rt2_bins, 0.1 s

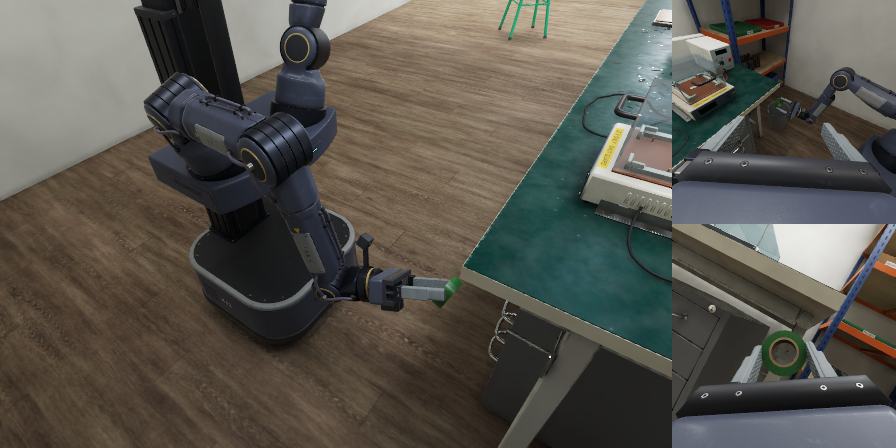R 664 -160 626, 92 28 26, 9 -82 56, 60. L 438 225 999, 44 -78 -44, -87 -49 2, 110. Camera 810 -611 1201, -48 56 -67, 79 61 -6

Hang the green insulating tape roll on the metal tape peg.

0 142 128 124 128 126 128 130 128 128 128 128 128 128 0
